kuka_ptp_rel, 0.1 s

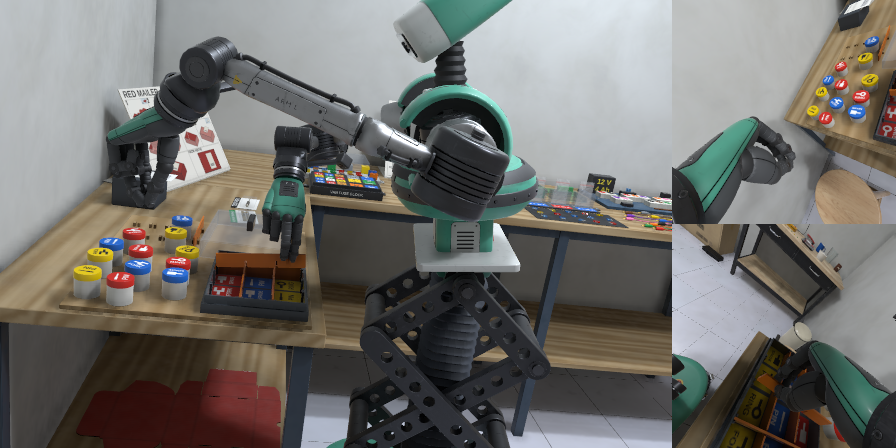R joints 76 15 -80 111 74 -64 -6, 311 158 889, 1 0 -100, -13 99 0, 0, tips 15 39 124, 23 52 126, 6 52 125, -10 43 56, -22 42 51. L joints 81 92 -56 97 105 -71 -21, 477 458 1046, 1 0 -100, -90 43 -1, 0, tips 16 -42 124, 24 -51 125, 7 -51 125, -10 -41 60, -22 -40 54. Torso joints 221. Camera 169 1317 1298, 5 -96 -28, -99 -9 13

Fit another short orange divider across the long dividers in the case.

R: PTP_REL {A1 -0.52, A2 0.67, A3 0.03, A4 0.71, A5 -0.61, A6 0.96, A7 -0.51}
